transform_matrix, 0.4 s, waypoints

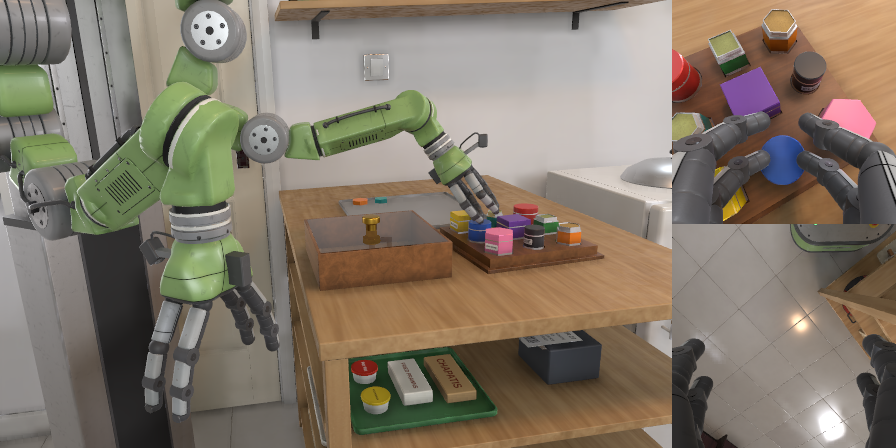R 449 -269 927, 0 0 -100, -1 100 0, 126, tips 18 -74 147, 18 74 147, -18 74 147, -18 -74 147. L 550 437 941, 57 15 -81, 24 -97 0, 23, tips 18 19 147, 18 -20 146, -18 -20 146, -18 20 146. Base. Camera 830 -648 1226, -49 83 -27, 87 50 -4
right matrix: -1.000 -0.009 0.002 0.449 -0.009 1.000 -0.001 -0.269 -0.002 -0.001 -1.000 0.927; gripper: 0.126; thumb: 0.018 -0.074 0.147; index: 0.018 0.074 0.147; middle: -0.018 0.074 0.147; ring: -0.018 -0.074 0.147
left matrix: 0.782 0.239 0.575 0.550 0.191 -0.971 0.145 0.437 0.593 -0.004 -0.805 0.941; gripper: 0.023; thumb: 0.018 0.019 0.147; index: 0.018 -0.020 0.146; middle: -0.018 -0.020 0.146; ring: -0.018 0.020 0.146
base: 0.000 0.000 0.000

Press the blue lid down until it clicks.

right matrix: -1.000 -0.009 -0.001 0.452 -0.009 1.000 -0.003 -0.266 0.001 -0.003 -1.000 0.927
left matrix: 0.794 0.245 0.557 0.549 0.201 -0.970 0.140 0.443 0.574 0.000 -0.819 0.950; gripper: 0.043; thumb: 0.018 0.030 0.147; index: 0.018 -0.030 0.146; middle: -0.018 -0.034 0.147; ring: -0.018 0.033 0.148
